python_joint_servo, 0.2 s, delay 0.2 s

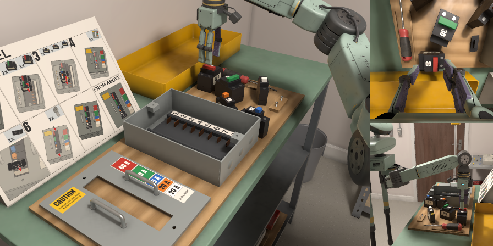R joints 67 107 -77 69 -78 107 -169, 735 -297 124, 0 0 -100, 7 100 0, 56. Torso joints 581. Base. Camera 300 608 548, 42 -71 -56, -86 -50 0
arm.servo_j([1.167, 1.873, -1.349, 1.210, -1.354, 1.876, -2.957])
arm.gripper.move(0.056)
torso.move(0.581)
base.move(0.000, 0.000, 0.000)

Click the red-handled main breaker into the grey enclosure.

arm.servo_j([1.173, 1.855, -1.357, 1.234, -1.364, 1.857, -2.945])
